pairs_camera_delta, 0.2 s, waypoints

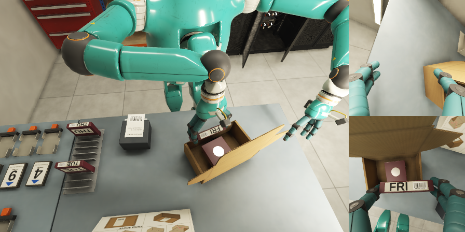R 114 49 549, 10 68 73, -92 35 -19, 98, tips 0 -58 146, 12 56 147, -12 56 147. L 463 74 637, -24 82 51, -89 2 -46, 114, tips 0 66 145, 12 -65 147, -12 -65 146. Base. Camera 717, -3 -53 -85

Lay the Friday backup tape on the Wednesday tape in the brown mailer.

R: position x=+59 y=+10 z=+20 rotation rx=+2.5 ry=-1.7 rz=-1.8 grip=-14 thumb thumb_x=+0 thumb_y=+10 thumb_z=+1 index index_x=+0 index_y=-8 index_z=+1 middle middle_x=+0 middle_y=-9 middle_z=+1 | L: position x=+0 y=-1 z=-1 rotation rx=-0.1 ry=+0.0 rz=+0.0 grip=-1 thumb thumb_x=+0 thumb_y=+0 thumb_z=+0 index index_x=+0 index_y=+0 index_z=+0 middle middle_x=+0 middle_y=+1 middle_z=+0 | base forward=+0 left=+0 turn_left=+0.0
